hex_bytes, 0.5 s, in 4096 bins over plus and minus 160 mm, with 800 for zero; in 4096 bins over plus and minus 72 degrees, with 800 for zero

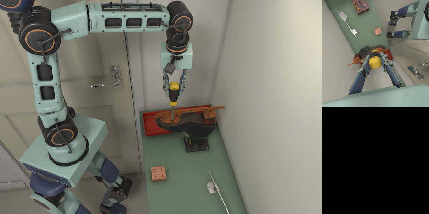R 46 670 645, -1 100 -2, -100 -1 0, 32. Base. Camera 1891, 0 76 65, 100 0 0

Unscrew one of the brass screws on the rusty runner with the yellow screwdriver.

7357C487D800800800FFF800800800
